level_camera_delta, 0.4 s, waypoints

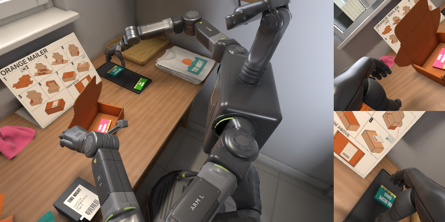R -214 735 1032, 2 100 3, -92 0 40, 89, tips 15 -5 125, 21 99 126, 4 98 125, -13 99 122, -27 97 106. L -231 654 421, -19 97 14, 78 24 -58, 62, tips 15 -8 124, 21 -85 125, 4 -86 125, -12 -86 122, -26 -85 110. Base. Camera 856, 8 73 68, 99 -10 0

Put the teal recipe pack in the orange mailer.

R477542560501509501499t500500500i500500500m500500500r500500500l500502499 L500500500500500500499t500500500i500499500m500500500l500499500
